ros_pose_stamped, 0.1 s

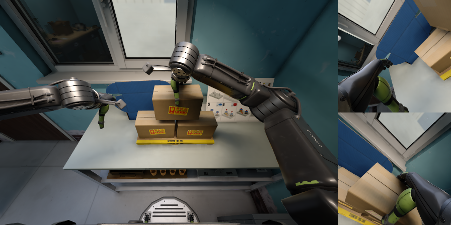R 519 -33 324, 5 -6 -100, 100 1 5, 96, tips 15 -16 120, 21 106 122, 4 102 126, -12 102 122, -28 106 101. L 452 273 262, 3 26 -97, -100 1 -3, 96, tips 15 23 117, 21 -116 117, 4 -118 119, -13 -117 115, -28 -113 96. Base. Head 0 46. Camera 105 1 630, 70 0 -72, 0 -100 0
right_pose: {position: {x: 0.5189, y: -0.0328, z: 0.3241}, orientation: {x: 0.703, y: 0.710, z: -0.006, w: 0.038}}
right_gripper: {position: 0.0960}
right_thumb: {thumb_x: 0.0155, thumb_y: -0.0162, thumb_z: 0.1199}
right_index: {index_x: 0.0211, index_y: 0.1063, index_z: 0.1224}
right_middle: {middle_x: 0.0043, middle_y: 0.1022, middle_z: 0.1257}
right_ring: {ring_x: -0.0125, ring_y: 0.1018, ring_z: 0.1220}
right_little: {little_x: -0.0280, little_y: 0.1063, little_z: 0.1006}
left_pose: {position: {x: 0.4523, y: 0.2730, z: 0.2621}, orientation: {x: -0.700, y: 0.702, z: 0.080, w: 0.104}}
left_gripper: {position: 0.0960}
left_thumb: {thumb_x: 0.0154, thumb_y: 0.0231, thumb_z: 0.1167}
left_index: {index_x: 0.0213, index_y: -0.1163, index_z: 0.1172}
left_middle: {middle_x: 0.0043, middle_y: -0.1175, middle_z: 0.1188}
left_ring: {ring_x: -0.0127, ring_y: -0.1175, ring_z: 0.1149}
left_little: {little_x: -0.0276, little_y: -0.1129, little_z: 0.0960}
base: {forward: 0.0000, left: 0.0000, turn_left: 0.000}
head: {pan: -0.001, tilt: 0.799}

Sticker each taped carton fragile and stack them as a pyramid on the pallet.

right_pose: {position: {x: 0.5191, y: -0.0314, z: 0.3171}, orientation: {x: 0.700, y: 0.713, z: -0.006, w: 0.038}}
right_gripper: {position: 0.0907}
right_thumb: {thumb_x: 0.0128, thumb_y: -0.0122, thumb_z: 0.1210}
right_index: {index_x: 0.0208, index_y: 0.1040, index_z: 0.1234}
right_middle: {middle_x: 0.0041, middle_y: 0.0967, middle_z: 0.1264}
right_ring: {ring_x: -0.0116, ring_y: 0.0975, ring_z: 0.1227}
right_little: {little_x: -0.0280, little_y: 0.1064, little_z: 0.1005}
left_pose: {position: {x: 0.4522, y: 0.2735, z: 0.2621}, orientation: {x: -0.700, y: 0.702, z: 0.081, w: 0.105}}
left_thumb: {thumb_x: 0.0154, thumb_y: 0.0233, thumb_z: 0.1166}
left_index: {index_x: 0.0214, index_y: -0.1164, index_z: 0.1172}
left_middle: {middle_x: 0.0044, middle_y: -0.1176, middle_z: 0.1188}
left_ring: {ring_x: -0.0126, ring_y: -0.1169, ring_z: 0.1151}
left_little: {little_x: -0.0287, little_y: -0.1145, little_z: 0.0941}
base: {forward: 0.0000, left: -0.0001, turn_left: 0.000}
